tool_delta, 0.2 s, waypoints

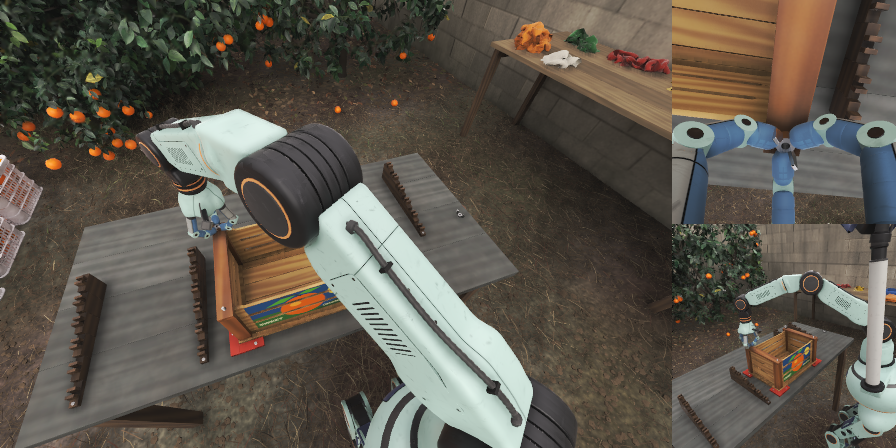R -302 537 407, 0 100 0, -100 0 6, 11, tips 0 -12 133, 12 7 132, -13 7 131. Base. Head -18 52. Camera 721, 0 79 62, 100 0 0

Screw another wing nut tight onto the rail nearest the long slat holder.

R501502499500500602489t500519484i476486476m521489482 B501500500 E500500
